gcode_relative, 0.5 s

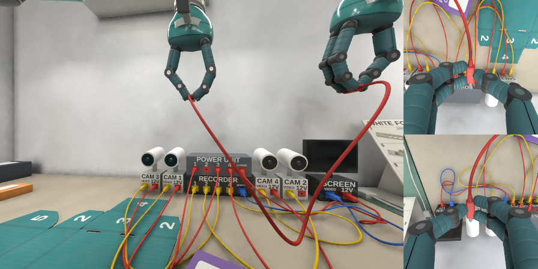R 471 -236 1156, 15 0 -99, 1 100 0, 6, tips 0 -12 145, 12 11 146, -12 11 146. L 470 65 1149, 13 1 -99, -1 100 1, 6, tips 0 11 145, 12 -12 146, -12 -11 146. Base. Head 7 0. Camera 195 11 1063, 99 12 0, 12 -99 0

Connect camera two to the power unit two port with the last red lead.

T1 G91 G1 X19.2 Y-3.1 Z-35.9 A0.1 B-0.5 C0.0 S0.0
T2 G91 G1 X20.7 Y-3.2 Z-24.7 A0.0 B-0.6 C-0.2 S0.0
T2 M100 (index) 0.0 1.6 -0.1
